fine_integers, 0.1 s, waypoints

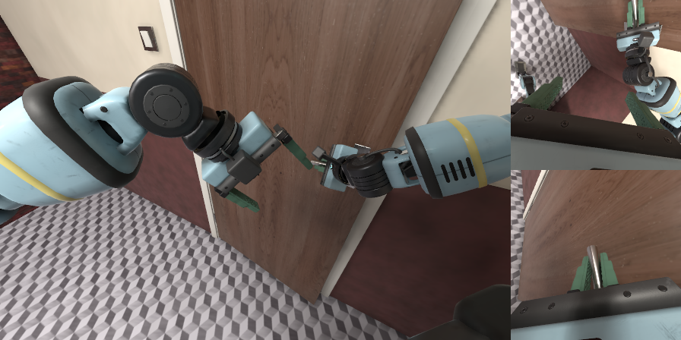R 594 -350 1008, 87 -9 -48, 41 -39 82, 17. L 416 -132 1128, -5 -67 -74, -3 -74 67, 110. Camera 183 -23 1353, 76 -22 -61, -28 -96 0
59419,-35013,100757,19284,11929,10611,1709,41626,-13164,112809,24097,-541,-424,11000

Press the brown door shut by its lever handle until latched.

60935,-38558,98228,19410,12102,10358,0,41771,-13293,112745,24141,-524,-442,11000
